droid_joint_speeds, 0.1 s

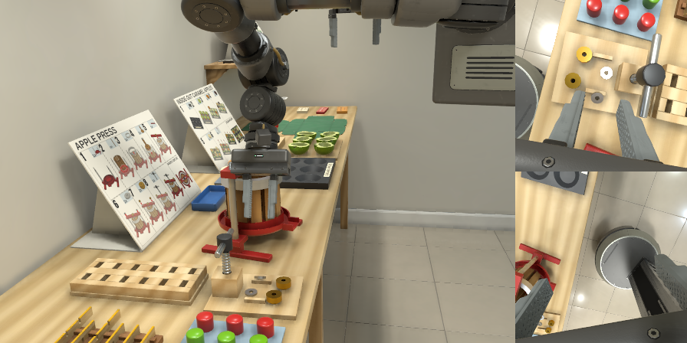R joints 136 35 -115 126 -71 32 -137, 420 -239 444, 0 0 -100, -70 -71 0, 110. L joints 96 22 -129 112 -77 -1 107, 416 304 156, -13 39 -91, 95 32 0, 35. Torso joints 814. Base. Camera -46 1069 511, 49 -82 -29, -86 -50 -5

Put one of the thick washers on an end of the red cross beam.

[0.00, 0.00, 0.00, -0.01, 0.00, 0.00, -0.01, 0.00, -0.13, -0.03, -0.04, -0.16, 0.05, -0.09, -0.08, 0.68, -0.002, 0.000, 0.000, 0.00]
